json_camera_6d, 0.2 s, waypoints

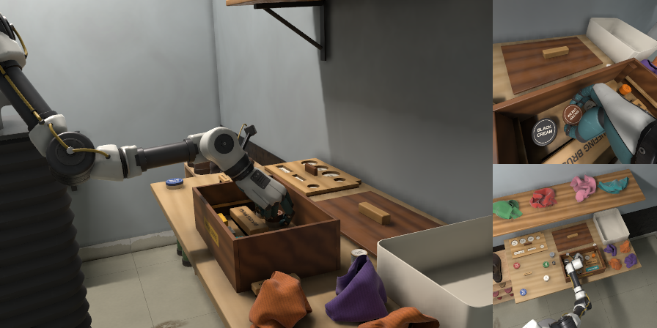R 65 121 1142, 13 77 62, 86 22 -46, 37, tips 15 20 125, 24 72 126, 6 73 125, -10 43 56, -22 42 51. Base. Camera 476, -6 -96 -27
{"arm": {"position": [0.065, 0.121, 1.142], "rotation": [0.488, -0.598, 0.635, 0.862, 0.218, -0.457], "gripper": 0.037, "thumb": [0.015, 0.020, 0.125], "index": [0.024, 0.072, 0.126], "middle": [0.006, 0.073, 0.125], "ring": [-0.010, 0.043, 0.056], "little": [-0.022, 0.042, 0.051]}, "base": [0.000, 0.000, 0.000]}

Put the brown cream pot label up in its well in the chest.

{"arm": {"position": [0.065, 0.122, 1.143], "rotation": [0.488, -0.598, 0.635, 0.862, 0.219, -0.457], "gripper": 0.024, "thumb": [0.014, 0.020, 0.125], "index": [0.024, 0.071, 0.126], "middle": [0.006, 0.072, 0.125], "ring": [-0.011, 0.042, 0.056], "little": [-0.021, 0.041, 0.051]}, "base": [0.000, 0.000, 0.000]}
